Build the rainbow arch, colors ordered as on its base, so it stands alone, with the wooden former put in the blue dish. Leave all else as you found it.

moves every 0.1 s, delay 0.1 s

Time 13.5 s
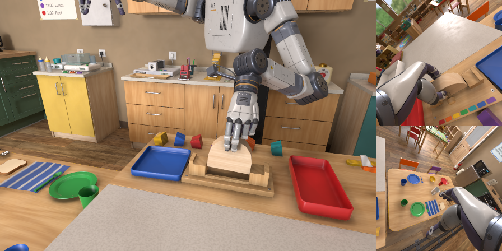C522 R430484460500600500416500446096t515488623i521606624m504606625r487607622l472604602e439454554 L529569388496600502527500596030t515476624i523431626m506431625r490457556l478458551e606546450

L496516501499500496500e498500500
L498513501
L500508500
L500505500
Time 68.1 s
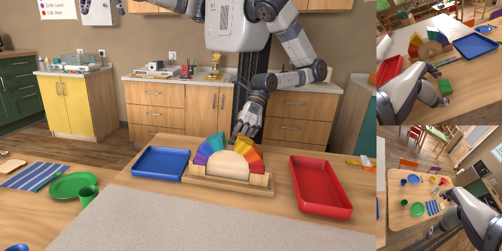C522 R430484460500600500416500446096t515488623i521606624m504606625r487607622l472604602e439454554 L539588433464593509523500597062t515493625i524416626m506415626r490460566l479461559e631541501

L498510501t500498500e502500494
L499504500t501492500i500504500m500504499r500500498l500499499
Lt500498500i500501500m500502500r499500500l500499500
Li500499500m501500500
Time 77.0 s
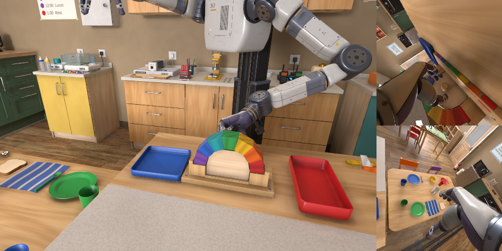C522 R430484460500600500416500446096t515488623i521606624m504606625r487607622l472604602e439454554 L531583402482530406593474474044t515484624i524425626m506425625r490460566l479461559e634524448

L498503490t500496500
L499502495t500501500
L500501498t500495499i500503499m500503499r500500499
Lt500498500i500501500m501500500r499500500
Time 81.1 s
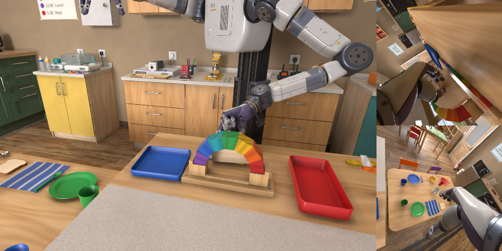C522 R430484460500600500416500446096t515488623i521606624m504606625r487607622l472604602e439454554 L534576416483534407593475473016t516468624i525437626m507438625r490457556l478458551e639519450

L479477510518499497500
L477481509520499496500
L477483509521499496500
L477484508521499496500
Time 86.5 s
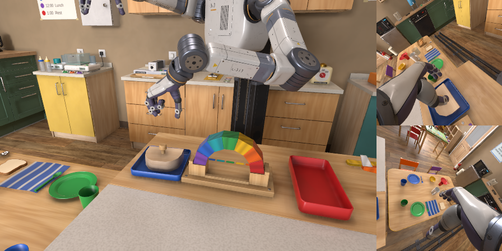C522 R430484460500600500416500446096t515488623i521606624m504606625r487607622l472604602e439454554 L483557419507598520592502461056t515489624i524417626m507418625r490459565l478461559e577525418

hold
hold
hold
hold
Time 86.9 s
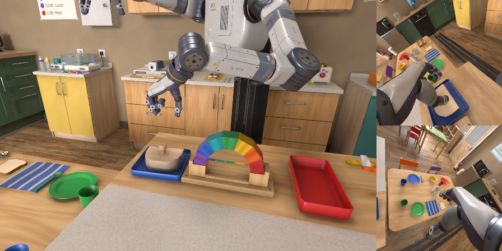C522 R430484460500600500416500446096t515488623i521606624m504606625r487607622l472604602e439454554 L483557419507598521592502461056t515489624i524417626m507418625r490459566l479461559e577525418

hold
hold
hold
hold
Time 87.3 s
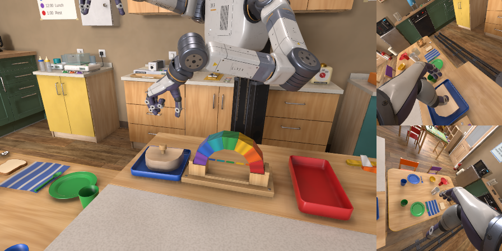C522 R430484460500600500416500446096t515488623i521606624m504606625r487607622l472604602e439454554 L483557419507598521592502461056t515489624i524417626m507418625r490459566l479461559e577525418

done
